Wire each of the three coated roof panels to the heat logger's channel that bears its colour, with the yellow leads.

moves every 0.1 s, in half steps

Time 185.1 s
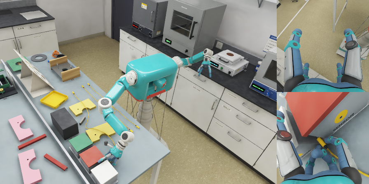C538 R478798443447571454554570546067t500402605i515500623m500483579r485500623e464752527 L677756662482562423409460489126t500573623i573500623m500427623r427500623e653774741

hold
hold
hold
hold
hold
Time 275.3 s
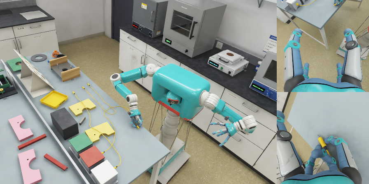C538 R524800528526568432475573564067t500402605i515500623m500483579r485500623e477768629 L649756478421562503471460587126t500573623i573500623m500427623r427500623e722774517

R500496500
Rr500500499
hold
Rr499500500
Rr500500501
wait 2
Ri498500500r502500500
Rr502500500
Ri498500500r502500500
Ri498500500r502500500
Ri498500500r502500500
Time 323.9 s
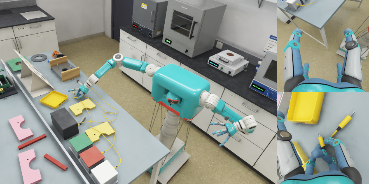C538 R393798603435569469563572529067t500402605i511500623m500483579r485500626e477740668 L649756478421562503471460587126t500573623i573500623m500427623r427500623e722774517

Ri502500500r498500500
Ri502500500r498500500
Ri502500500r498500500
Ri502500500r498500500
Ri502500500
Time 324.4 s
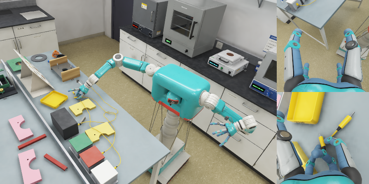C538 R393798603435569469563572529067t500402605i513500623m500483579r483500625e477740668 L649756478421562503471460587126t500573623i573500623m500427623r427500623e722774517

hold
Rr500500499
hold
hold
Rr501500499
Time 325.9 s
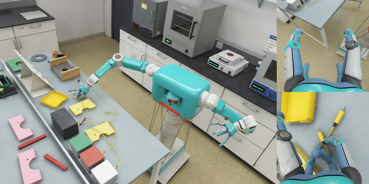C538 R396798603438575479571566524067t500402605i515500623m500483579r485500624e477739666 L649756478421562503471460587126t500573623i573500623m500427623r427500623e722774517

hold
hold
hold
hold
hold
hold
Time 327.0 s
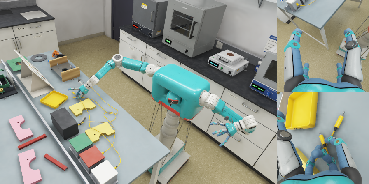C538 R393797603431570482568572517067t500402605i515500623m500483579r485500624e476740666 L649756478421562503471460587126t500573623i573500623m500427623r427500623e722774517

R487506500500502503500
R496504501
R500500500
hold
hold
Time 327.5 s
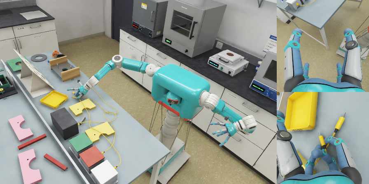C538 R392798603430569482567572517067t500402605i515500623m500483579r485500624e476742665 L649756478421562503471460587126t500573623i573500623m500427623r427500623e722774517

hold
R496500498500506500500
R493502498500510500500
R493502498500508500500
R497502500
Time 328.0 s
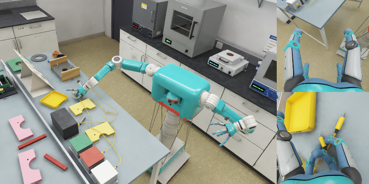C538 R390799603429569486568572514067t500402605i515500623m500483579r485500623e475743662 L649756478421562503471460587126t500573623i573500623m500427623r427500623e722774517

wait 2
Rr500500499
hold
Rr499500500
Ri501500500
Ri502500500
Rr500500501
R500496500
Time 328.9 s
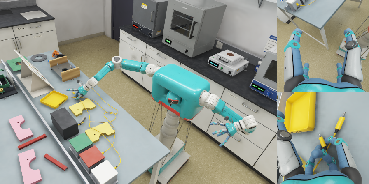C538 R390799603429569486568572513067t500402605i515500623m500483579r485500623e475743662 L649756478421562503471460587126t500573623i573500623m500427623r427500623e722774517

Ri502500501r501500501
Ri500500501
Ri499500500r499500500
hold
Rr498500500
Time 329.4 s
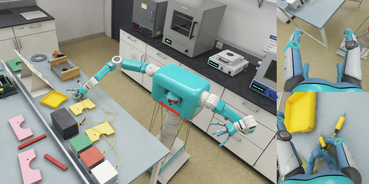C538 R390799603429569486568572513067t500402605i515500623m500483579r485500623e475743662 L649756478421562503471460587126t500573623i573500623m500427623r427500623e722774517

R501498502r499500500
Ri498500500r502500500
hold
R500498500i498500500
Ri498500500
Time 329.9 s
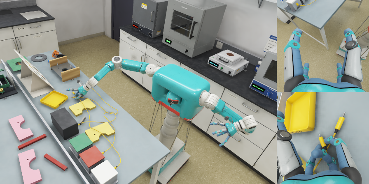C538 R390799603429569486568572513067t500402605i514500623m500483579r487500623e475743662 L649756478421562503471460587126t500573623i573500623m500427623r427500623e722774517

Ri498500500
Ri498500500
Ri498500500r501500500
Ri498500500
Ri498500500r501500500
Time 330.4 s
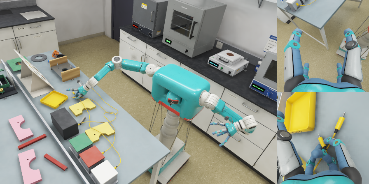C538 R390799603429569486568572513067t500402605i512500624m500483579r487500623e475743662 L649756478421562503471460587126t500573623i573500623m500427623r427500623e722774517

Ri498500500
Ri498500500r502500500
Ri498500500
Ri498500500
Ri497500500
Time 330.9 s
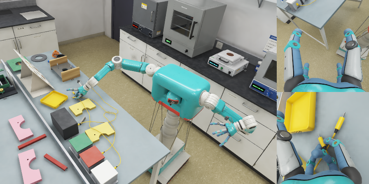C538 R390798603429569486568572513067t500402605i511500624m500483579r488500624e475743662 L649756478421562503471460587126t500573623i573500623m500427623r427500623e722774517

R500496500i496500499
R500492500i495500498
R500486500
R501482502500498500500
R511482504500490500500r503500499
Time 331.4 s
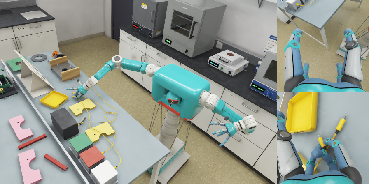C538 R391796603430570485568572514067t500402605i509500624m500483579r487500624e475742663 L649756478421562503471460587126t500573623i573500623m500427623r427500623e722774517

R522484506500480500500
R530488509500472500500
R533494512500468500500
R528498516500470500500
R521498517500476500500
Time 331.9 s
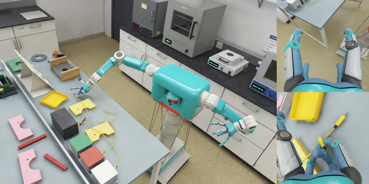C538 R398795605435569468562572531067t500402605i509500624m500483579r487500624e479736672 L649756478421562503471460587126t500573623i573500623m500427623r427500623e722774517

R510496510499486498500
hold
R500498500
hold
R501498502
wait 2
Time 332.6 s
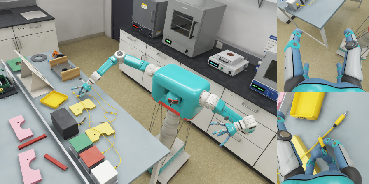C538 R399795606437570465561572533067t500402605i509500624m500483579r487500624e481735674 L649756478421562503471460587126t500573623i573500623m500427623r427500623e722774517

hold
R488498497500498500500e494502489
R473500495500496500500e488506479
R472504494500500500500
R481508495500506500500
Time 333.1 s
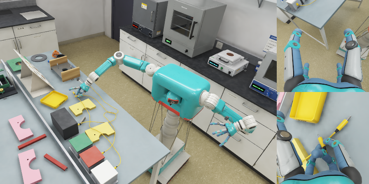C538 R394796605437570465561572534067t500402605i509500624m500483579r487500624e479736671 L649756478421562503471460587126t500573623i573500623m500427623r427500623e722774518

R490508497501510502500
R497508500500510503500
hold
R501502502500502500500
hold
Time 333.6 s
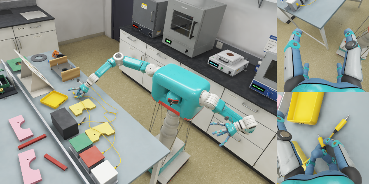C538 R393797605435569469562572530067t500402605i509500624m500483579r487500624e478738669 L649756478421562503471460587126t500573623i573500623m500427623r427500623e722774518

hold
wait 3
Ri502500500r498500500
hold
Ri502500500r498500500
Ri502500500r498500500
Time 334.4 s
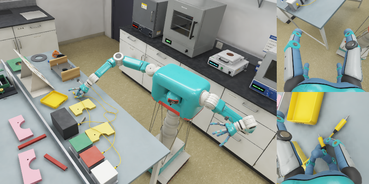C538 R393797605435569469562572530067t500402605i511500624m500483579r485500624e478738669 L649756478421562503471460587126t500573623i573500623m500427623r427500623e722774518

Ri502500500r498500500
Ri502500500
Ri502500500r500500499
Ri502500500
Ri502500500r501500499
Ri502500500
Ri502500500
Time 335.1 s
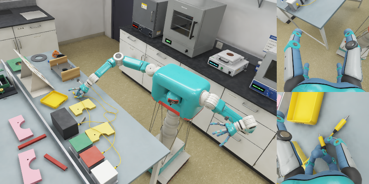C538 R393797605435569469562572530067t500402605i515500624m500483579r485500623e478738669 L649756478421562503471460587126t500573623i573500623m500427623r427500623e722774518

hold
Ri500500499
R500494500
R503490500502500499500
R508490501503500495500
R514494502503500490500
R514500505502500493500
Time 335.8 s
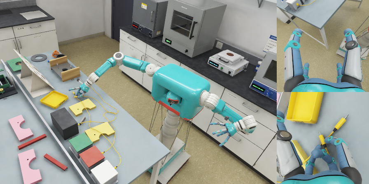C538 R395796605437571470564570531067t500402605i515500623m500483579r485500623e478737670 L649756478421562503471460587126t500573623i573500623m500427623r427500623e722774518

R510504503
R504506502
R500506500
hold
hold
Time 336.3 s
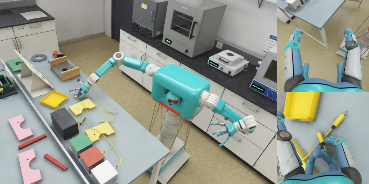C538 R396798605438573470566569532067t500402605i515500623m500483579r485500623e478737670 L649756478421562503471460587126t500573623i573500623m500427623r427500623e722774518

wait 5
Ri491500499r509500499
hold
Ri491500499r509500499
Ri495500499
Ri493500498r507500498
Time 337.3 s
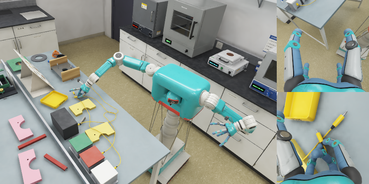C538 R396798605438573470566569532067t500402605i508500623m500483579r491500624e478737670 L649756478421562503471460587126t500573623i573500623m500427623r427500623e722774518

Ri490500496r510500496
Ri488500495r513500494
Ri486500492r515500491
Ri484500490r515500491
hold
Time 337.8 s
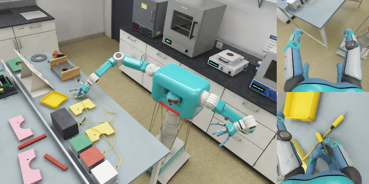C538 R396798605438573470566569532067t500402605i507500624m500483579r492500624e478737670 L649756478421562503471460587126t500573623i573500623m500427623r427500623e722774518

hold
hold
R501496502
R501490502
R508476504
R519460505
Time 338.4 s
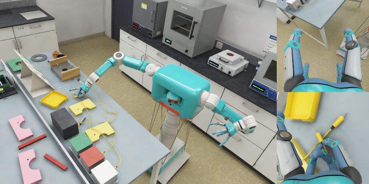C538 R397796605438573470566569532067t500402605i507500624m500483579r492500624e479736671 L649756478421562503471460587126t500573623i573500623m500427623r427500623e722774518

R540448502500498500500
R556444497500496500500
R573450486502494499500
R581458474502492499500
R584466465500490500500
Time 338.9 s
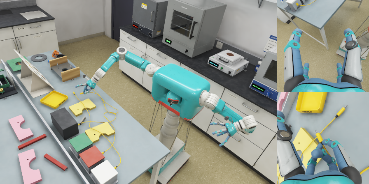C538 R412784603440573468564568535067t500402605i507500624m500483579r492500624e484727678 L649756478421562503471460587126t500573623i573500623m500427623r427500623e722774518

R585474459500488500500
R583480453499488498500
R579486448500488497500
R577488442502488499500
R573488438500488500500
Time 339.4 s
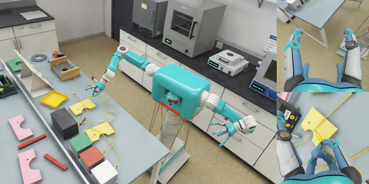C538 R432780591444574463561568541067t500402605i507500624m500483579r492500624e484726678 L649756478421562503471460587126t500573623i573500623m500427623r427500623e722774518

R571490434499486498500e481508469
R569492433500486497500
R568492431500488500500
R565494431500490500500
R563494428500490500500
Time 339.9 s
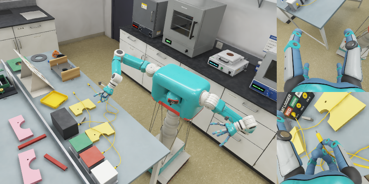C538 R452778571449574456556567548067t500402605i507500624m500483579r492500624e477730666 L649756478421562503471460587126t500573623i573500623m500427623r427500623e722774517

R562494426500490500500
R560496425
R559496423499498498500e481522408
R558496422e488518403
R555494421e493518404
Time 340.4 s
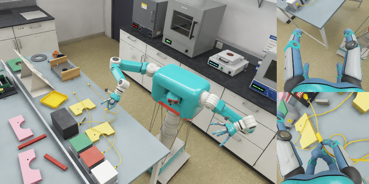C538 R467777552451574454554567551067t500402605i507500624m500483579r492500624e472737643 L649756478421562503471460587126t500573623i573500623m500427623r427500623e722774517

R551496419e501518400
R549496416e508514400
R543496413
R536496410
R522498409
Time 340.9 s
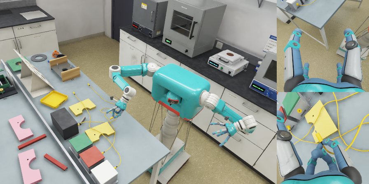C538 R480777526451574454554567551067t500402605i507500624m500483579r492500624e474741616 L649756478421562503471460587126t500573623i573500623m500427623r427500623e722774518

R511496413
R504496446
R501498482
hold
hold
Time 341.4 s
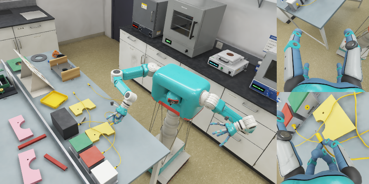C538 R481776514451574454554567551067t500402605i507500624m500483579r492500624e478742605 L649756478421562503471460587126t500573623i573500623m500427623r427500623e722774518

hold
hold
hold
hold
hold
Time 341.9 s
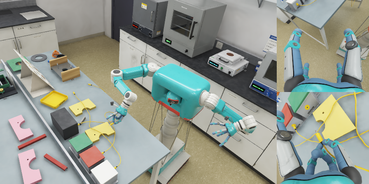C538 R481777514451574454554567551067t500402605i507500624m500483579r492500624e478742606 L649756478421562503471460587126t500573623i573500623m500427623r427500623e722774518

hold
R501496502
hold
hold
hold
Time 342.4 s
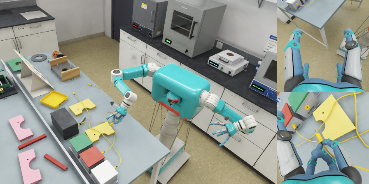C538 R482776514451574454554567551067t500402605i507500624m500483579r492500624e478742606 L649756478421562503471460587126t500573623i573500623m500427623r427500623e722774518

hold
hold
hold
hold
hold
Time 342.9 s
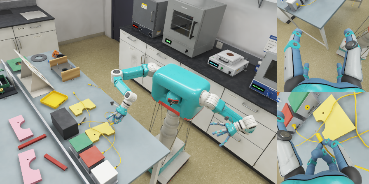C538 R481776514451574454554567551067t500402605i507500624m500483579r492500624e478742606 L649756478421562503471460587126t500573623i573500623m500427623r427500623e722774518

hold
hold
hold
hold
hold
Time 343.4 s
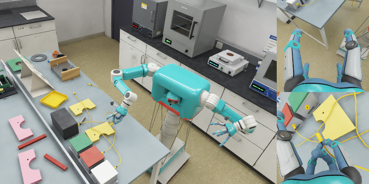C538 R481776514451574454554567551067t500402605i507500624m500483579r492500624e478742606 L649756478421562503471460587126t500573623i573500623m500427623r427500623e722774518

hold
hold
R487504487
R475512471
R464518460
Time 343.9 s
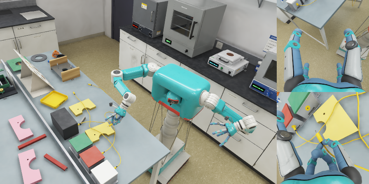C538 R479778511451574454554567551067t500402605i507500624m500483579r492500624e479742604 L649756478421562503471460587126t500573623i573500623m500427623r427500623e722774518

R456520453
R448522450
R445522449500500500500
R445522452
R446520454
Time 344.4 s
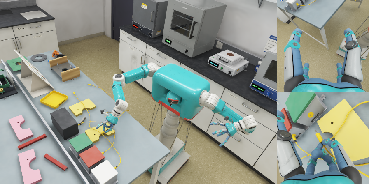C538 R465784498451575454554567551067t500402605i507500624m500483579r492500624e484746595 L649756478421562503471460587126t500573623i573500623m500427623r427500623e722774518

R452518459
R457516465
R467512475
R476506483
R488500491
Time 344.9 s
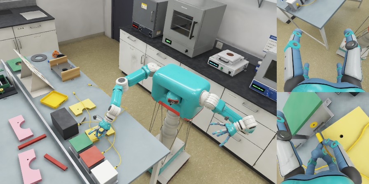C538 R455788490451574454554567551067t500402605i507500624m500483579r492500624e491748586 L649756478421562503471460587126t500573623i573500623m500427623r427500623e722774518

R496498498
hold
hold
hold
R496498501497500502500
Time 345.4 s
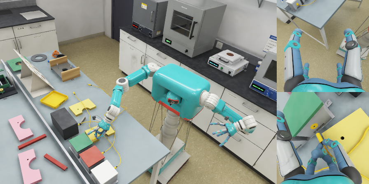C538 R453788489451574454554567551067t500402605i507500624m500483579r492500624e491748586 L649756478421562503471460587126t500573623i573500623m500427623r427500623e722774518

R490498500495500507500
R488498497
R491498495
R496496495498500501500
hold
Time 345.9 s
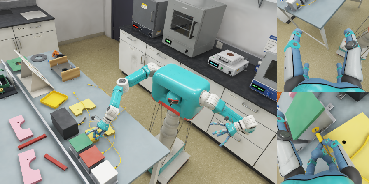C538 R451788488449571452552570549067t500402605i507500624m500483579r492500624e492748586 L649756478421562503471460587126t500573623i573500623m500427623r427500623e722774518

hold
hold
R500498500
R497498500
R496498498
R498496497
